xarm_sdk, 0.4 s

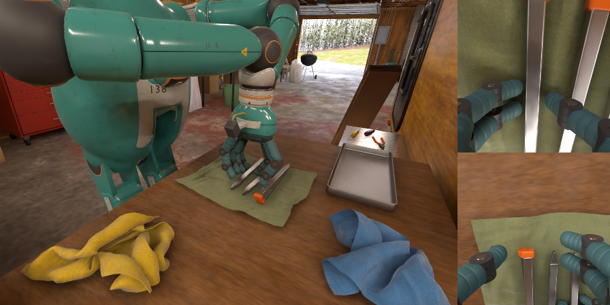R 463 -112 892, -1 0 -100, -100 -1 1, 50, tips 0 -34 146, 12 33 147, -12 33 147. L 395 42 818, -3 0 -100, 100 1 -3, 21, tips 0 19 145, 12 -18 147, -12 -19 147. Base. Camera 655 -511 1138, -47 78 -41, 85 53 3
right.set_servo_cartesian([463.1, -111.7, 891.7, 179.3, -0.1, -89.6])
right.set_gripper_position(337)
right.move_thumb(0.0, -34.1, 145.7)
right.move_index(11.5, 32.7, 146.9)
right.move_middle(-11.5, 33.2, 147.2)
left.set_servo_cartesian([395.5, 41.7, 817.7, -178.6, 0.2, 90.5])
left.set_gripper_position(140)
left.move_thumb(0.0, 19.4, 145.3)
left.move_index(11.5, -18.2, 146.9)
left.move_middle(-11.5, -18.7, 146.7)
base.move(0.0, 0.0, 0.0)

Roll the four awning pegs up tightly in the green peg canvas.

right.set_servo_cartesian([463.2, -111.5, 891.8, 179.3, -0.1, -89.6])
right.move_thumb(0.0, -33.7, 145.7)
right.move_index(11.5, 32.8, 146.8)
right.move_middle(-11.5, 33.3, 147.2)
left.set_servo_cartesian([395.1, 42.5, 816.6, -178.5, 0.2, 90.5])
left.set_gripper_position(0)
left.move_thumb(0.0, 11.7, 145.4)
left.move_index(11.5, -8.9, 147.0)
left.move_middle(-11.5, -10.4, 146.8)
